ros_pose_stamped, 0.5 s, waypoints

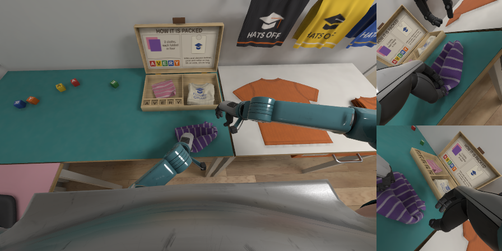R 432 -170 883, 0 0 -100, 91 42 0, 31, tips 15 24 124, 21 70 125, 4 70 125. L 343 -12 792, 4 -1 -100, -98 19 -4, 7, tips 16 -40 121, 20 -59 123, 4 -65 124. Base. Head -3 61. Camera 110 -3 1420, 49 -2 -87, -4 -100 0
right_pose: {position: {x: 0.4317, y: -0.1697, z: 0.8832}, orientation: {x: -0.538, y: -0.843, z: -0.001, w: 0.002}}
right_gripper: {position: 0.0311}
right_thumb: {thumb_x: 0.0151, thumb_y: 0.0238, thumb_z: 0.1243}
right_index: {index_x: 0.0209, index_y: 0.0701, index_z: 0.1250}
right_middle: {middle_x: 0.0042, middle_y: 0.0696, middle_z: 0.1249}
left_pose: {position: {x: 0.3430, y: -0.0124, z: 0.7925}, orientation: {x: -0.635, y: 0.772, z: -0.015, w: 0.012}}
left_gripper: {position: 0.0069}
left_thumb: {thumb_x: 0.0164, thumb_y: -0.0401, thumb_z: 0.1206}
left_index: {index_x: 0.0205, index_y: -0.0586, index_z: 0.1228}
left_middle: {middle_x: 0.0043, middle_y: -0.0653, middle_z: 0.1236}
base: {forward: 0.0000, left: 0.0000, turn_left: 0.000}
head: {pan: -0.045, tilt: 1.062}

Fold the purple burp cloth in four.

right_pose: {position: {x: 0.4317, y: -0.1697, z: 0.8831}, orientation: {x: -0.538, y: -0.843, z: -0.001, w: 0.002}}
right_gripper: {position: 0.0314}
right_thumb: {thumb_x: 0.0152, thumb_y: 0.0234, thumb_z: 0.1244}
right_index: {index_x: 0.0209, index_y: 0.0705, index_z: 0.1250}
left_pose: {position: {x: 0.3488, y: -0.0134, z: 0.7892}, orientation: {x: -0.635, y: 0.772, z: -0.022, w: 0.018}}
left_gripper: {position: 0.0000}
left_thumb: {thumb_x: 0.0163, thumb_y: -0.0465, thumb_z: 0.1196}
left_index: {index_x: 0.0205, index_y: -0.0520, index_z: 0.1218}
left_middle: {middle_x: 0.0043, middle_y: -0.0588, middle_z: 0.1233}
base: {forward: 0.0002, left: 0.0000, turn_left: 0.000}
